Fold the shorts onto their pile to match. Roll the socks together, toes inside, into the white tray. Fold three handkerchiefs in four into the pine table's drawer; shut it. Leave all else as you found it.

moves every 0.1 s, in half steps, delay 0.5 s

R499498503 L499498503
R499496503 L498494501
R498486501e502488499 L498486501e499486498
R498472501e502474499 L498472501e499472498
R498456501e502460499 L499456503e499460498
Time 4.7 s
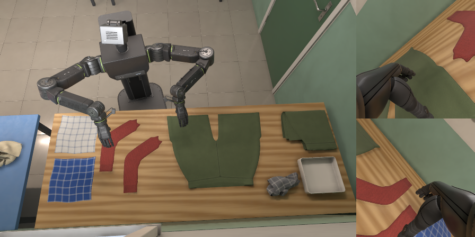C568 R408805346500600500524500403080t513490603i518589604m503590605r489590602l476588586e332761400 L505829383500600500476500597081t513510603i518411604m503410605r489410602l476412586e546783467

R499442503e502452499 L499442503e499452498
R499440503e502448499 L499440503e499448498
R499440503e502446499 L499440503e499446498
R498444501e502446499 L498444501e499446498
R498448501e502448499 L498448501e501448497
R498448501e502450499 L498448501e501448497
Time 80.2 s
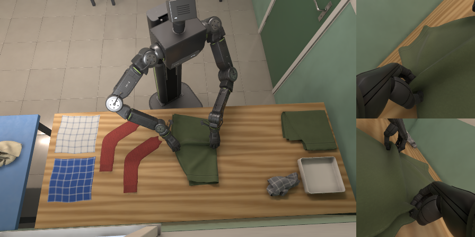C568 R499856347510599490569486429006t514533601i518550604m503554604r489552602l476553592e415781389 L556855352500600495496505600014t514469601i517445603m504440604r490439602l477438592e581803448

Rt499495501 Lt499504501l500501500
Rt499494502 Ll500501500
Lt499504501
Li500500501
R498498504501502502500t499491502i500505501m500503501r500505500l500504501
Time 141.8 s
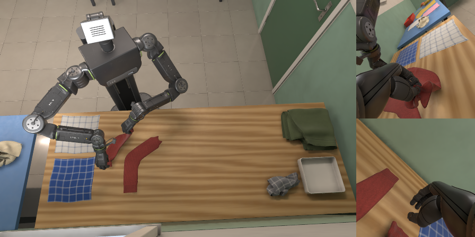C568 R400829315500600497502497400017t511524604i518554606m503554605r490554602l477556592e330758349 L427827367497600498584503554000t512458602i518450606m503453606r489458602l476457592e503801426

R495510510t500497500i500503500m500503500r500503500
R493510511499504498500t500495500i500504500m500504500r500504500l500504500
R493510511i500503500m500503500r500503500l500504500
R492512514t500495500i500505500m500505500r500505500l500505500
R492514514498504501500i500503500m500503500r500503500
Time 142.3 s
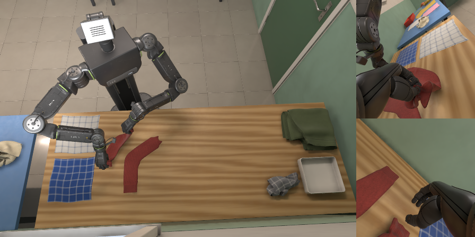C568 R399831316499600496501496400028t513519605i518560605m503560605r490560602l477562592e329758349 L427827367497600498584503554000t512458602i518450606m503453606r489458602l476457592e503801426

R492516514t500495500i500505500m500505500r500505500l500504500
R492516514500504500500t500497500i500503500m500503500r500503500
R492516514500504500500t500495500i500505500m500505500r500505500l501503500
R492518517499504498500i500503500m500503500r500503500l500503500
R490520518497504499500t501495500i500505500m500505500r500505500l501503500
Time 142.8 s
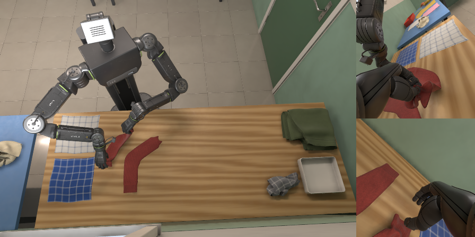C568 R398833318500600496499496400040t512513604i518565605m503566605r489566602l477568592e328759350 L427827367497600498584503554000t512458602i518450606m503453606r489458602l476457592e503801426

R488524519497506499500i500503500r500503500l500503499
R488530522498508501500t500495500i500505500m500505500r500505500l500505498
R485538526500510500500l500503499
R484552531500510500500t500494500i500506500m500505500r500506500l499506498
R484558531500512500500t500496500i500503500r500503500e520522490
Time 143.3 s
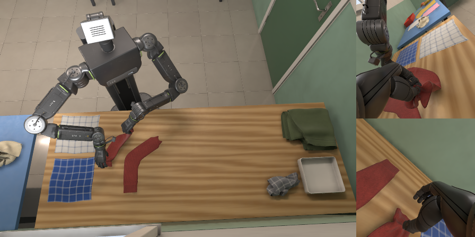C568 R396837321500600495496495400053t512507605i518572605m503572605r489572602l477574592e328761350 L427827367497600498584503554000t512458602i518450606m503453606r489458602l476457592e503801426

R489554523t500497500i500503500r500503500l500504498
R494542513l500502499
R497532507
R499524503
R501518502
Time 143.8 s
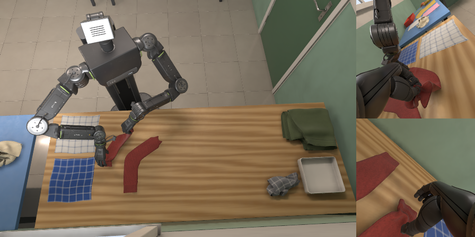C568 R393844325500600495491495401064t512501605i518578605m503578605r489578602l477578591e329764350 L427827367497600498584503554000t512458602i518450606m503453606r489458602l476457592e503801426

R501514502
hold
Rt501500500
hold
hold
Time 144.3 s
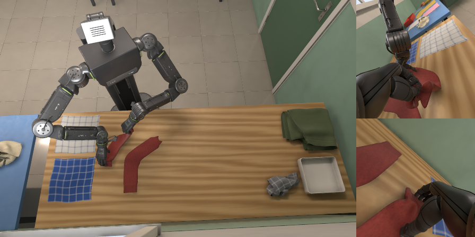C568 R391854327499600495487495401070t512498605i518581605m503580605r489581602l477580590e333768348 L427827367497600498584503554000t512458602i518450606m503453606r489458602l476457592e503801426

Rt501502500i500498500m501499500r500496500l500498501
Rt501510501i500494501m501497500r500494500l500496502
Rt502518501i500491501m500495500r500494500
Ri500492501m500495500r500496500l500497501
Rt502523499i500491500m500494500r500497500l500498501
Rt502517499r500496500l500497500
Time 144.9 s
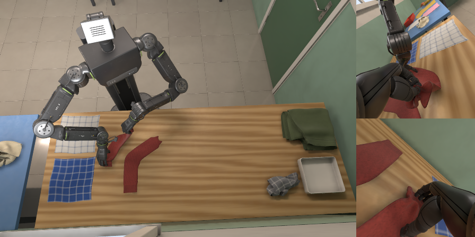C568 R391855327500600495487495401070t512498604i518581605m503580605r489581602l477580590e333769348 L427827367497600498584503554000t512458602i518450606m503453606r489458602l476457592e503801426

Rt501512498i500495499m500495499r500495500l500495500
Rt501507499i500493499m500492500r500490500l500490500
hold
Rt500497500i500500499m500498500r500497500l500498501
Rt500491501i500505500m500502500r500503500l500504500
